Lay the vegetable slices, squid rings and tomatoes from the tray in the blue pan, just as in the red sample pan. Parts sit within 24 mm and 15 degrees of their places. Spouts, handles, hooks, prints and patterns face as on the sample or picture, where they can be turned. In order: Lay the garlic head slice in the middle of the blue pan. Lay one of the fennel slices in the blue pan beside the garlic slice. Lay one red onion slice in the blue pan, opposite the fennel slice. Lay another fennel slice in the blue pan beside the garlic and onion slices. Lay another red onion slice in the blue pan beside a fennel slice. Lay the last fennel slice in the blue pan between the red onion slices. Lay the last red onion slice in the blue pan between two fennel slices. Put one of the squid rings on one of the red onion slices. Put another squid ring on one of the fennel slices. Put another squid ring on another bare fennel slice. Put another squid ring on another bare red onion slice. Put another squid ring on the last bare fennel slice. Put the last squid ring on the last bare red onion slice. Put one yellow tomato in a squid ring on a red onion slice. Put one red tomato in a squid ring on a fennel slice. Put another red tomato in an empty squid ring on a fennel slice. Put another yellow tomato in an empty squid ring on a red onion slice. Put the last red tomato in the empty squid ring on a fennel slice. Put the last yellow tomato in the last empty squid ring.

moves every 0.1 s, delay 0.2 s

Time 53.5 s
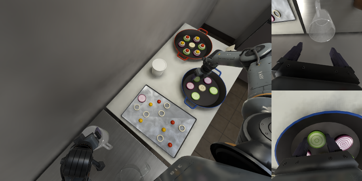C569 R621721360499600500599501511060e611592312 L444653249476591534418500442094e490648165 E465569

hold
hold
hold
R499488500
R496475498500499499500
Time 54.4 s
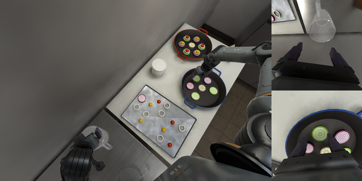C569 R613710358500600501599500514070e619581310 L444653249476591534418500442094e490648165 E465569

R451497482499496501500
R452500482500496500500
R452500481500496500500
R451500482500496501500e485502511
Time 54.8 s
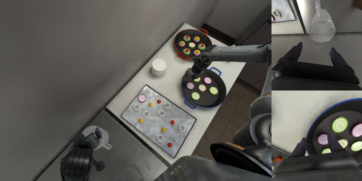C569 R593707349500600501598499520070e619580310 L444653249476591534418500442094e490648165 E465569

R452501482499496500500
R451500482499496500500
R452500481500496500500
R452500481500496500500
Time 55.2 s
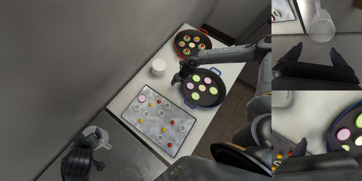C569 R571708341500600500596500526070e612581315 L444654249476591534418500442094e489648165 E465569

R451500481500495500500
R452500481500495500500e470507513
R452501481500496500500e467507513
R452500483500496500500e465509511
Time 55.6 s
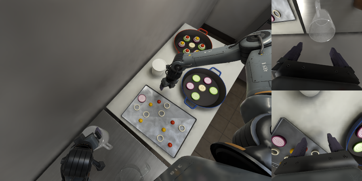C569 R549708333500600500594500533070e600585320 L444654249476591534418500442094e490648165 E465569

R452500482499496500500e464509509
R452501481500496500500e461509508
R452503481500496500500
R454505483500496500500
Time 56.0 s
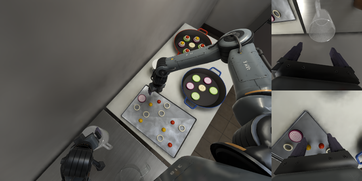C569 R528708324500600500592500539070e584589325 L444654249476591534418500442094e490648165 E465569

R463511487500496500500
R475515490500496500500
R489511494
R497503499
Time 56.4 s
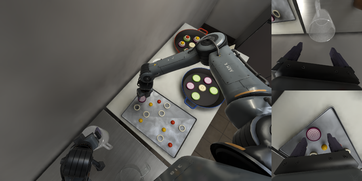C569 R512712318501600500590499544070e568595325 L444653249476591534418500442094e490648165 E465569

hold
hold
R500510500
R500519500
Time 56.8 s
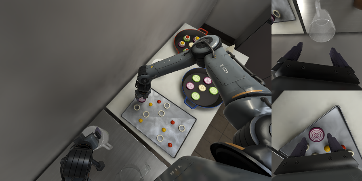C569 R511713318500600500589500545070e567595324 L444653249476591534418500442094e490648165 E465569

R500519499
R500514500500500501497
R500510500
R500506500
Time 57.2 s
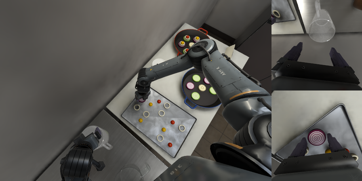C569 R511720318500600500589500545070e565600323 L444653249476591534418500442094e490648165 E465569

R500503500500500500497
R501501500500500500497
R501500500500500500497
hold
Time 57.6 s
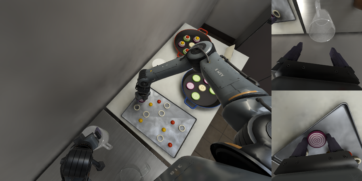C569 R511722318500600500589500545064e565601322 L444653249476591534418500442094e490648165 E465569

R500500500500500500497
hold
R500500500500500500497
hold
R500500500500500500497
R500498500
R501488500500500500497
R504476501
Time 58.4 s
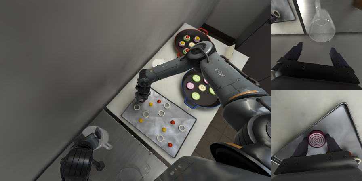C569 R511722318500600500589500545061e565600322 L444653249476591534418500442094e490648165 E465569

R517469501
R533469501500500499497e535475506
R546478500e543477502
R550489500
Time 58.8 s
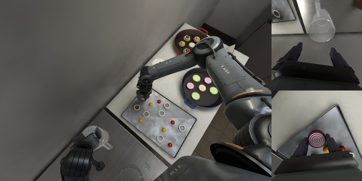C569 R516711318500600500589500545060e576592325 L444653249476591534418500442094e490648165 E465569

R553497499
R553499500
R554500500
R554500500
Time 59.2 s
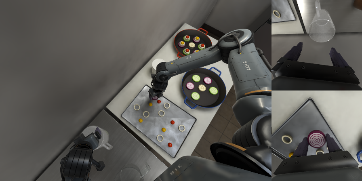C569 R539707318500600500589500545060e597586322 L444653249476591534418500442094e490648165 E465569

R554500500
R554501500
R553500500
R553500499
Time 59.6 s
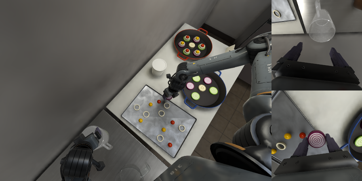C569 R563707318500600500589500545060e616581312 L444653249476591534418500442094e490648165 E465569

R553500499
R553500500
R553500501
R554500500
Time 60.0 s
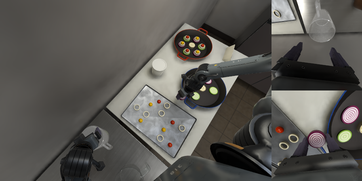C569 R586707318500600500589500545060e630576301 L444653249476591534418500442094e490648165 E465569

R553500500
R554500500
R553501500
R552502500
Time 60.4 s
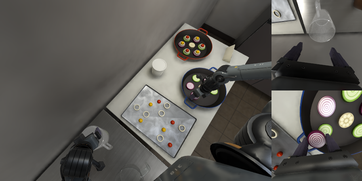C569 R610707318500600500589500545060e637571292 L444653249476591534418500442094e490648165 E465569

R544504501
R532505501
R517504500
hold
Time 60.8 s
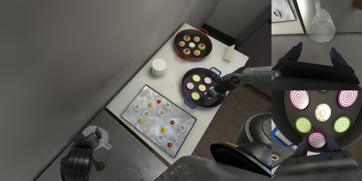C569 R631708319500600500589500545060e639569290 L444653249476591534418500442094e490648165 E465569

hold
R500500500
R500502500
R500514499
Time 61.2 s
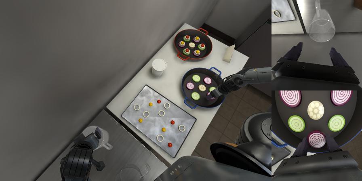C569 R634709318500600500589500545060e639569290 L444653249476591534418500442094e490648165 E465569

R500526499
R499528499
R500522499
R500514500
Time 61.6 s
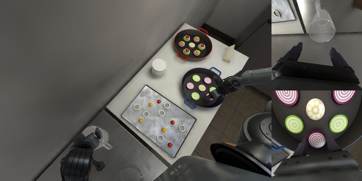C569 R634716318500600500589500545060e634575296 L444653249476591534418500442094e490648165 E465569

R500507500500500500509e498508500
Re501504499
hold
R499500501
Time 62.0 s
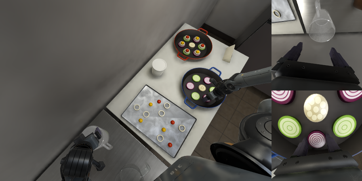C569 R634722318500600500589500545060e632579298 L444653249476591534418500442094e490648165 E465569

hold
hold
hold
hold
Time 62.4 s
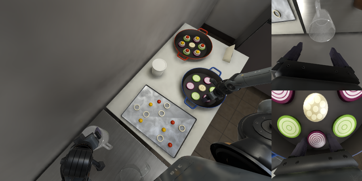C569 R634722318500600500589500545069e632579298 L444653249476591534418500442094e490648165 E465569

R499488499
R496476497
R487470487
R474471475500500501482
R466480467
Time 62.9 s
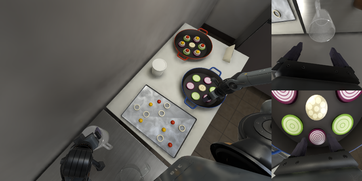C569 R633715317500600500589499545069e637571293 L444653249476591534418500442094e490648165 E465569

R462490463
R460497461499500500500
R460500461
R460501461
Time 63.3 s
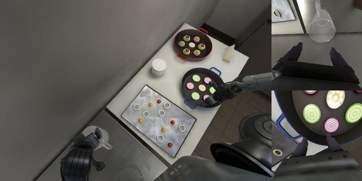C569 R617707302500600500589500545051e640566289 L444653249476591534418500442094e490648165 E465569

R460500461
R461500461
R461501461
R460503461
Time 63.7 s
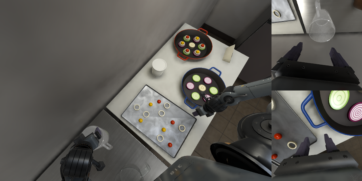C569 R600707284500600500589500545051e637572293 L444653249476591534418500442094e490648165 E465569

R462505464
R470511471
R480515480
R490511490
